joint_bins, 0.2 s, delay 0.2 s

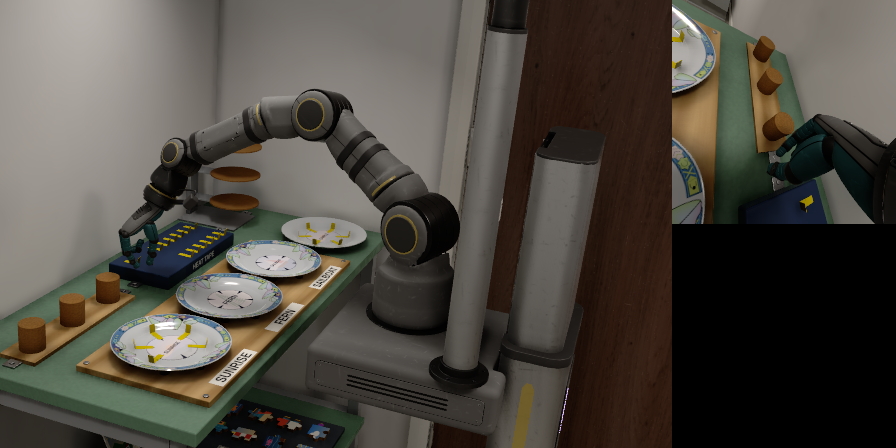R joints 21 50 17 72 15 43 -64, 601 -29 62, -12 -9 -99, 73 67 -15, 5, tips 12 27 105, 13 52 105, 5 37 62. Torso joints 540. Base. Camera -238 1326 731, 30 -89 -34, -94 -34 8

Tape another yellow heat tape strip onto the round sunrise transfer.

118 141 108 111 126 126 166 16 128 128 128 128 128 128 128 128 128 128 128 128 128
